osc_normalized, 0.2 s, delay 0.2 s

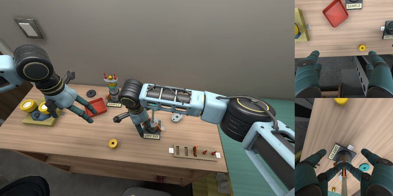R 398 82 940, 6 -9 -99, 83 56 0, 81, tips 18 -49 131, 19 49 131, -19 8 128, -19 -7 128. L 340 311 1059, 0 0 -100, 0 -100 0, 112, tips 19 66 131, 19 -66 131, -19 -66 131, -19 66 131. Base. Camera 127 14 1482, 60 9 -79, 15 -99 0

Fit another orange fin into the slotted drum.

[0.000, -0.004, -0.020, 0.000, 0.000, 0.000, -0.45, 0.000, 0.000, 0.000, 0.000, 0.000, 0.000, 0.000, 0.000, 0.000, 0.000, 0.000, 0.000, 0.000, 0.000, 0.000, 0.000, 0.000, 0.000, -1.00, 0.000, 0.000, 0.000, 0.000, 0.000, 0.000, 0.000, 0.000, 0.000, 0.000, 0.000, 0.000, 0.000, 0.000, 0.000]
